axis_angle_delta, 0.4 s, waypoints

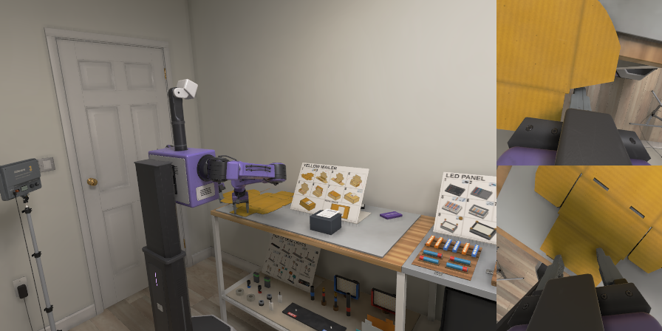R 429 -2 27, 22 22 -95, 71 -71 0, 64. L 545 304 1, 0 -32 -95, -100 1 0, 0. Base. Camera -808 -1257 655, 71 67 -20, 68 -73 -6

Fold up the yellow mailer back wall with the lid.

right position: 0.0 0.0 -0.9; rotation: -0.33 0.49 0.80 0.3; gripper: 6.4
left position: 0.2 -1.5 4.4; rotation: -0.83 -0.39 0.41 0.3; gripper: 0.0
